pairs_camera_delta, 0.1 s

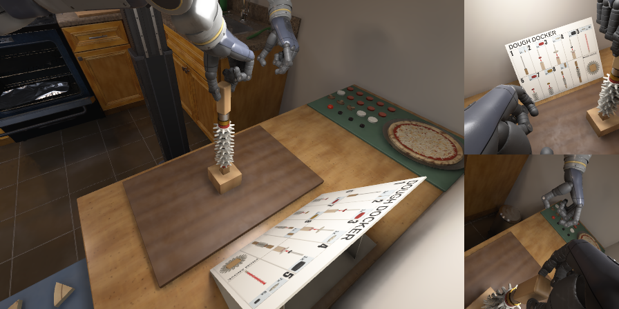R -16 -142 458, -2 69 72, 64 -55 54, 19, tips 15 23 124, 15 71 125, 7 43 74, -10 40 66, -22 39 59. L 107 -243 607, -36 78 50, -54 -62 57, 30, tips 16 -16 107, 16 -78 108, 6 -44 74, -10 -40 66, -22 -39 59. Base. Camera 584, 2 -69 -72

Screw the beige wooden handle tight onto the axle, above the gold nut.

R: position x=-1 y=+1 z=-1 rotation rx=-0.6 ry=+13.2 rz=+13.8 grip=-5 thumb thumb_x=+0 thumb_y=+2 thumb_z=+0 index index_x=+0 index_y=-3 index_z=+0 middle middle_x=+0 middle_y=+0 middle_z=+0 ring ring_x=+0 ring_y=+0 ring_z=+0 little little_x=+0 little_y=+0 little_z=+0 | L: position x=+0 y=+0 z=+0 thumb thumb_x=+0 thumb_y=+0 thumb_z=+0 index index_x=+0 index_y=+0 index_z=+0 middle middle_x=+0 middle_y=+0 middle_z=-1 ring ring_x=+0 ring_y=+0 ring_z=-1 little little_x=+0 little_y=+0 little_z=+0 | base forward=+0 left=+0 turn_left=+0.0
